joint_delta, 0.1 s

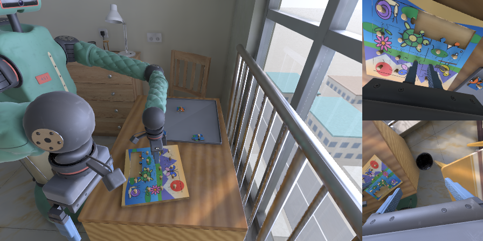R joints 107 63 -95 81 -84 101 -162, 828 -594 325, 0 0 -100, 0 -100 0, 110. L joints 79 7 -82 81 -103 94 101, 795 -195 70, 0 0 -100, -48 88 0, 25. Torso joints 560. Base. Camera 1053 -779 702, -21 80 -56, 96 26 2

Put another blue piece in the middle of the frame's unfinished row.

R500501500500500500499500 L508547495502513490313500 B500500500
